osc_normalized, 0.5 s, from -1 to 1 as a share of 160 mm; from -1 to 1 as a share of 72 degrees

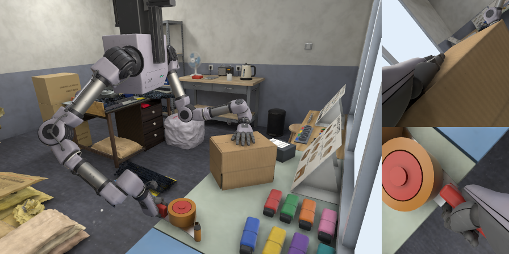R 235 -296 6, 30 86 -41, 14 -47 -87, 0, tips 27 72 99, 24 83 125, 5 28 75, -10 24 73, -23 22 76. L 494 34 136, 6 -45 -89, -10 88 -46, 29, tips 53 -105 74, 30 -143 97, 5 -154 102, -20 -145 97, -44 -122 86. Base. Camera 606 -1015 646, -31 88 -35, 95 32 -3

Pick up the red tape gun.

[0.014, 0.009, 0.302, 0.000, 0.000, 0.000, 1.00, 0.000, 0.000, 0.000, 0.000, 0.000, 0.000, 0.000, 0.000, 0.000, 0.000, 0.000, 0.000, -0.001, -0.005, -0.015, 0.000, 0.000, 0.000, 0.000, 0.000, 0.000, 0.49, -0.012, -0.008, -0.004, 0.000, 0.000, 0.000, 0.000, -0.008, -0.004, 0.000, 0.000, 0.000, 0.006, -0.006, -0.001, 0.000, 0.000, 0.000]
